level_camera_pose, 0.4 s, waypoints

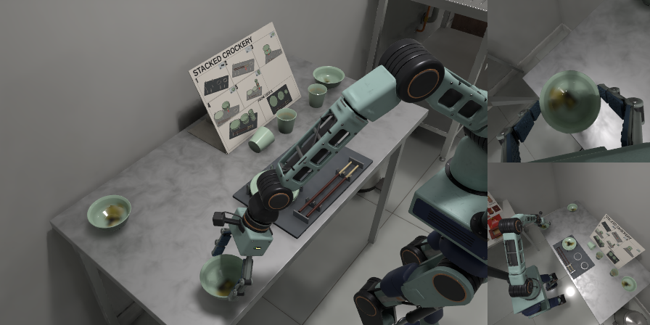R -62 963 629, -41 90 -14, -32 0 95, 120. Base. Camera 1041, -1 69 73, 100 2 0
R485741407459590486468500595120 B500500500

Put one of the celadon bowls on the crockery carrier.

R493728424457590493482499598112
